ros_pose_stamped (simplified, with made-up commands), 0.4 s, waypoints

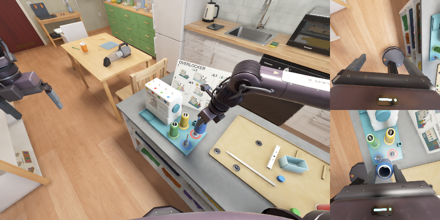R 476 -215 243, 23 13 -97, 51 -86 1, 46. L 466 384 396, -4 0 -100, 29 -96 -1, 110. Base. Head -6 48. Camera 134 -7 728, 66 -6 -75, -10 -100 0
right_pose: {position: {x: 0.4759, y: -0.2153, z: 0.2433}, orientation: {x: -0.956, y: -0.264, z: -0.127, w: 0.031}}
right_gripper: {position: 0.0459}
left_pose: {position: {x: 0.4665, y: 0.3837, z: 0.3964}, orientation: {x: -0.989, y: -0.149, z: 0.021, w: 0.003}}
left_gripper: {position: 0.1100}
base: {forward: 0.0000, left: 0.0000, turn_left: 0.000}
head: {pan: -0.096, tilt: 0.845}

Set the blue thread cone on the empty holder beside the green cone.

right_pose: {position: {x: 0.4767, y: -0.1616, z: 0.2323}, orientation: {x: -0.934, y: -0.333, z: -0.123, w: 0.044}}
right_gripper: {position: 0.0361}
left_pose: {position: {x: 0.4662, y: 0.3845, z: 0.3964}, orientation: {x: -0.989, y: -0.149, z: 0.021, w: 0.002}}
